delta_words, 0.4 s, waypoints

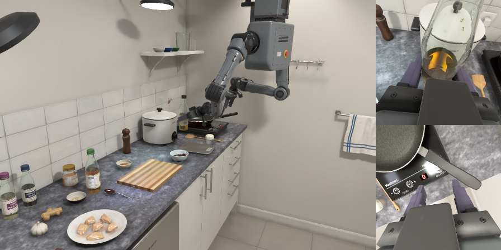R 326 493 2285, -23 95 21, 67 0 74, 55. L -27 496 1896, -78 42 45, 50 1 86, 60. Base. Camera 708, 0 28 96, 100 -1 0

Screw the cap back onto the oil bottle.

R right 0 tipaway 0 L left 2 near 7 ccw 1 tipright 1 close 10 B500500500
